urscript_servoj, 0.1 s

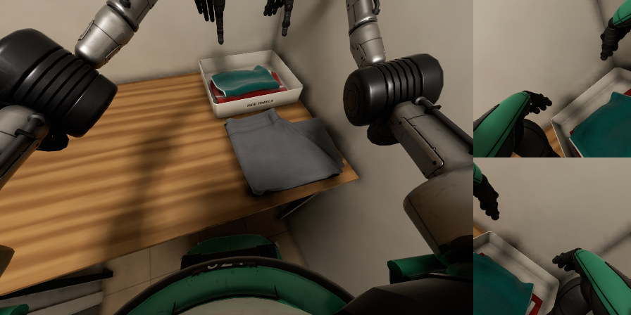R joints 85 13 -17 48 34 -77 -8, 759 -212 231, 10 10 -99, 96 25 12, 96, tips 15 -12 123, 21 106 124, 4 106 125, -13 107 122, -28 104 102. L joints 94 -1 -54 51 32 -79 46, 722 -28 231, 12 -5 -99, -99 -6 -12, 96, tips 15 12 123, 22 -106 124, 4 -106 125, -13 -107 122, -28 -105 102. Torso joints 202. Base. Head -7 49. Camera 153 -12 433, 51 -8 -86, -12 -99 2
servoj([1.4911, 0.2314, -0.3046, 0.8335, 0.6015, -1.3510, -0.1332]) # right
rq_move(0) # right
set_thumb([0.015, -0.012, 0.123]) # right
set_index([0.021, 0.106, 0.124]) # right
set_middle([0.004, 0.106, 0.125]) # right
set_ring([-0.013, 0.107, 0.122]) # right
set_little([-0.028, 0.104, 0.102]) # right
servoj([1.6403, -0.0242, -0.9505, 0.8834, 0.5513, -1.3771, 0.7976]) # left
rq_move(0) # left
set_thumb([0.015, 0.012, 0.123]) # left
set_index([0.022, -0.106, 0.124]) # left
set_middle([0.004, -0.106, 0.125]) # left
set_ring([-0.013, -0.107, 0.122]) # left
set_little([-0.028, -0.105, 0.102]) # left
set_torso([0.202])
set_base([0.000, 0.000, 0.0000])
set_head([-0.1195, 0.8517])

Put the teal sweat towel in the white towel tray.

servoj([1.4835, 0.2336, -0.3043, 0.8512, 0.6009, -1.3548, -0.1278]) # right
set_index([0.021, 0.105, 0.124]) # right
set_ring([-0.012, 0.106, 0.122]) # right
servoj([1.6372, -0.0167, -0.9494, 0.8986, 0.5515, -1.3825, 0.8008]) # left
rq_move(1) # left
set_index([0.021, -0.106, 0.124]) # left
set_base([-0.012, 0.002, 0.0703])
